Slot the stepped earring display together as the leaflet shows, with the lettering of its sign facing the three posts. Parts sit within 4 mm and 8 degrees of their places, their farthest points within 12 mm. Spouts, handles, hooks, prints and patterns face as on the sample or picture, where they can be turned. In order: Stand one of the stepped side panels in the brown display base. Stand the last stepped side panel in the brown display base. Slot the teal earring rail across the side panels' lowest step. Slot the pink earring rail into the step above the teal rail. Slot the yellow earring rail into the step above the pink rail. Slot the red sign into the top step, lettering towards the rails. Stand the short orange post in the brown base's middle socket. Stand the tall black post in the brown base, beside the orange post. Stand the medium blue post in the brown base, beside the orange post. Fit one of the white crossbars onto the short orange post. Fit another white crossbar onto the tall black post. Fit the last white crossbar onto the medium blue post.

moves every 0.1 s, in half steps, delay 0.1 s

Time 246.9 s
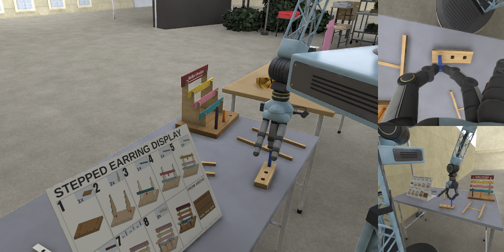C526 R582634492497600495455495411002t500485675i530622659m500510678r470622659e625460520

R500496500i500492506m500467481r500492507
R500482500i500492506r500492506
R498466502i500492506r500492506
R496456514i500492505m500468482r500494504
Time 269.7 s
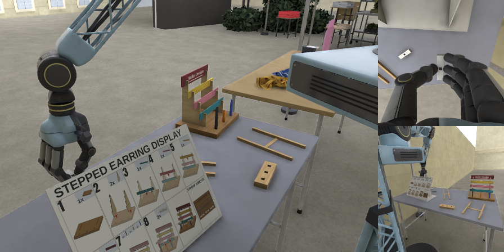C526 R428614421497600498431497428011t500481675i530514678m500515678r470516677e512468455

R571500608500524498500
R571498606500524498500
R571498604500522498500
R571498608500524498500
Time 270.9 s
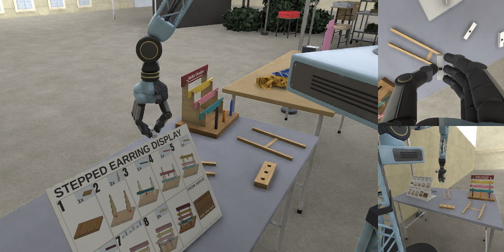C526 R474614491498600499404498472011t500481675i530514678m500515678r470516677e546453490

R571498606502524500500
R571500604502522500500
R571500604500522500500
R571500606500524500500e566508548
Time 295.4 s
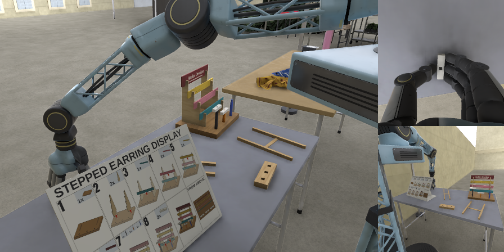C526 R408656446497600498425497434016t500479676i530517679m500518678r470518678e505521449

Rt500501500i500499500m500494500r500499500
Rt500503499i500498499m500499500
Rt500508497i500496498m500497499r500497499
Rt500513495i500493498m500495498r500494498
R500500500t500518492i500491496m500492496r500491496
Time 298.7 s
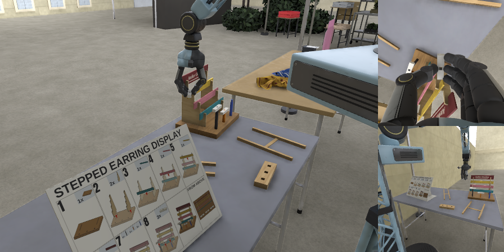C526 R508602561496600501401496512011t500482675i530515678m500516678r470517678e581456512

R581508591500520500500
R579516591502518500500
R579524589502518500500
R579530589500520500500e546552530
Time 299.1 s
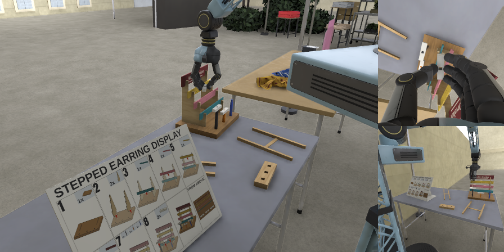C526 R525605581497600502404496526011t500482675i530515678m500516678r470517678e591463518

R579534589500520500500
R581538589502518500500
R575538587502518500500
R571536582502518500500
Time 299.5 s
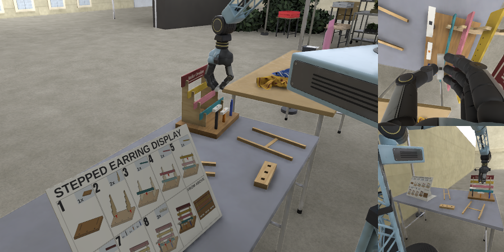C526 R543612601497600502408496540011t500482675i530515678m500516678r470517678e599477524

R560530568502514500500
R544524552502510500500
R524518528502506500500
R508516510
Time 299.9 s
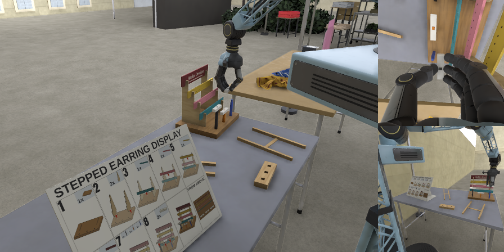C526 R554618614497600502413496549011t500482675i530515678m500516678r470517678e602489526

R502514502
R500512500
R500510500
R500510500
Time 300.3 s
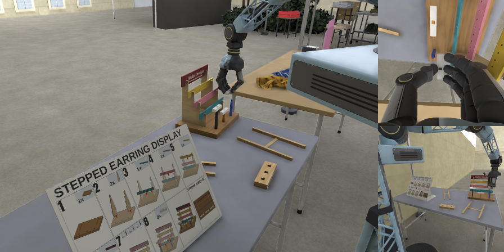C526 R555621615497600502413496549011t500482675i530515678m500516678r470517678e602491526

R500510500
R500510500
hold
R500502498t500522491i500487495m500488495
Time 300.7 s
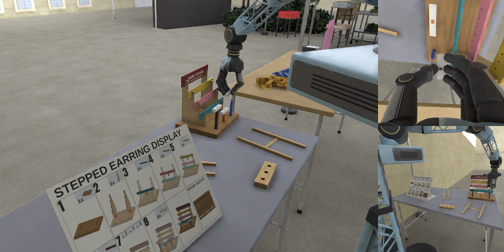C526 R555624615497600503413496549011t500482675i530515678m500516678r470517678e602492527

hold
hold
hold
R500500498
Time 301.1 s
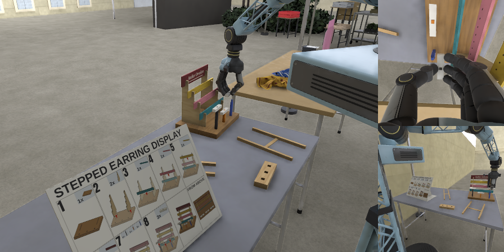C526 R555624615497600503413496549011t500481676i530515678m500516678r470517678e602492527

R502502494500502500500
R506502490
R506502490
R506502490
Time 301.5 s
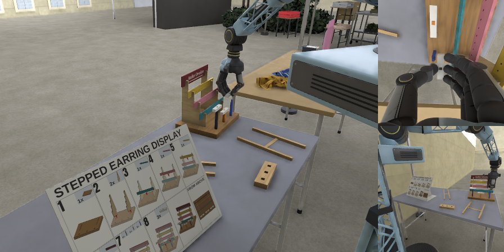C526 R555624613497600503413496550011t500481676i530515678m500516678r470517678e602491526

R504504492500502500500
R506504490
R506504488498502500500
R506502490
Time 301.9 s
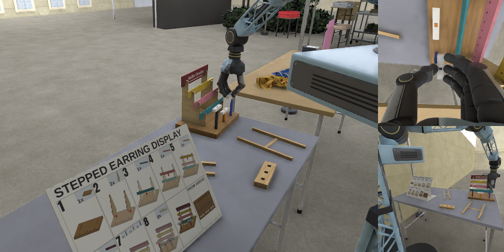C526 R556625611497600503414496551011t500481676i530515678m500516678r470517678e603489526

R504504490
R504506492500502500500
R504506492
R504506496
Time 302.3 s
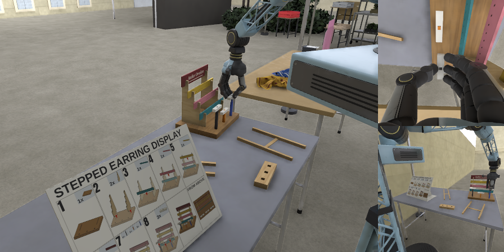C526 R557626609497600502415496552011t500481676i530515678m500516678r470517678e604488526

R502510498
R500512500
R500512500
R500512500
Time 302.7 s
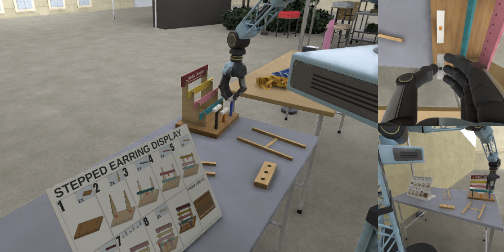C526 R558628609497600502415496552011t500481676i530515678m500516678r470517678e604489527

R502516498
R502520498
R502524498
R500528496t500523489m500489496
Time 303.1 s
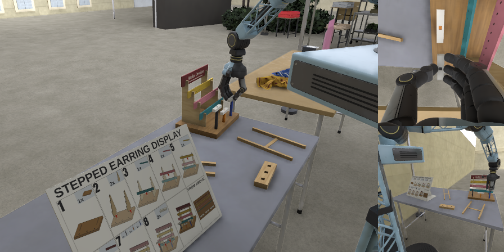C526 R558628609497600503415496552011t500481676i530515678m500516677r470516677e604490527

R500500500
R500500500
hold
hold
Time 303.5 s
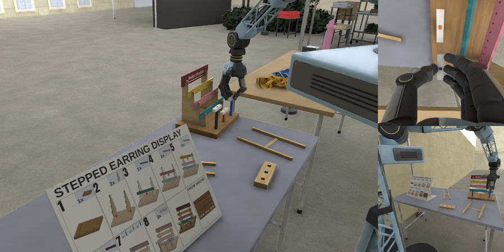C526 R558628609497600502415496552011t500482675i530515678m500516678r470517678e604490527

hold
hold
R502510496502500504500
R504518496502500510500
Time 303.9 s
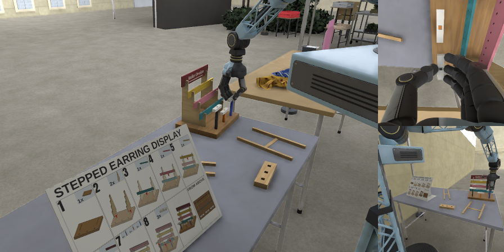C526 R558628609497600502415496552011t500482675i530515678m500516678r470517678e604489527

R504518498490500514500t500521490m500487495r500486495
R504518502482498514500
R502518500496500504500t500521491r500487496
R498518492514502490500
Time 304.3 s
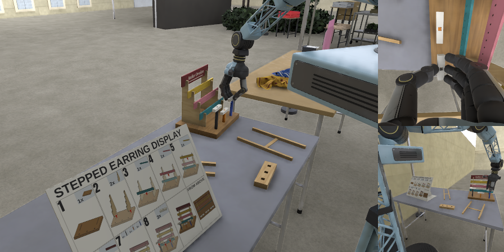C526 R559629610488599497415492552011t500484674i530517679m500518678r470518678e610493528

R494518486526502482500
R494520488526500484500
R500520494506500496500
R506520502484500508500
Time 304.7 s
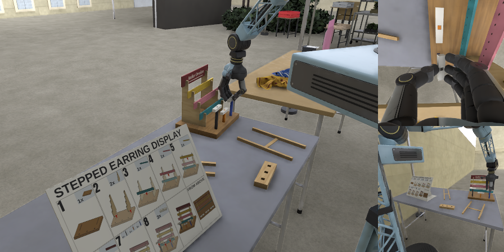C526 R557629608498599513415492551011t500484674i530517679m500518678r470519679e601484525

R508520508474498516500
R506520504476498514500
R502520496494500504500
R498520492510500494500
